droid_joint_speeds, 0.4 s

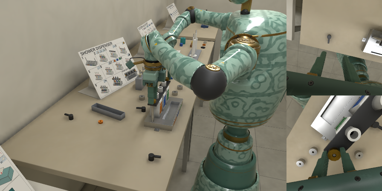R joints 101 37 -112 116 -119 84 -87, 399 -144 149, 0 1 -100, 62 78 1, 29. L joints 99 78 -85 128 136 -118 -89, 350 338 270, 0 0 -100, 1 -100 0, 39. Torso joints 378. Base. Camera 124 1206 730, 26 -86 -45, -96 -29 0

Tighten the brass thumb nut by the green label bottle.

[-0.21, 0.04, 0.25, 0.01, -0.22, 0.25, 1.88, 1.00, 0.00, 0.00, 0.00, 0.00, 0.00, 0.00, -0.01, 0.64, 0.000, 0.000, 0.000, 0.000]
